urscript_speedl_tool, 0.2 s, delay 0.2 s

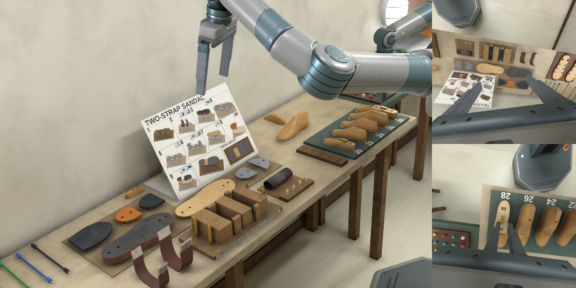R 615 921 2096, 0 100 0, -70 0 -72, 21. L -49 510 1362, -18 98 9, -44 0 -90, 128. Base. Camera 1001, -4 46 89, 100 8 0

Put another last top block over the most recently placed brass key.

speedl(in_tool([-0.223, 0.189, -0.001, -0.01, 0.01, 0.09]), a=5) # right
rq_move(187) # right
speedl(in_tool([-0.002, 0.000, 0.001, 0.00, 0.00, 0.00]), a=5) # left
rq_move(0) # left
set_base([0.000, 0.000, 0.00])
